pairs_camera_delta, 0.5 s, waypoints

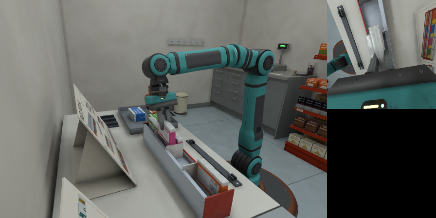R 6 64 751, 15 98 13, -92 19 -34, 16. Base. Camera 455, 3 -94 -33

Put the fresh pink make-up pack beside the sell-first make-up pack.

position x=-2 y=+38 z=+19 rotation rx=-3.6 ry=-0.2 rz=+0.3 grip=-1 | base forward=+0 left=+0 turn_left=+0.0
